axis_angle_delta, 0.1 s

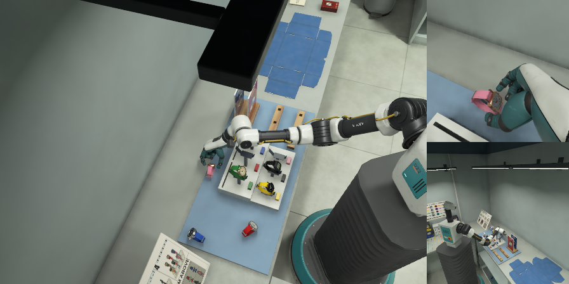R 607 -388 71, 24 44 -87, 88 -47 0, 28, tips 15 17 124, 15 77 125, 6 43 74, -10 40 66, -21 39 60. Base. Camera 667 263 1397, -6 -49 -87, -97 24 -7

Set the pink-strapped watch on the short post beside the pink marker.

position: 0.0 0.0 -0.1; gripper: 2.8; thumb: 0.0 0.0 0.0; index: 0.0 0.0 0.0; middle: 0.0 0.0 -0.1; ring: 0.0 0.0 -0.1; little: 0.0 0.0 0.0
base: 0.0 0.0 0.0
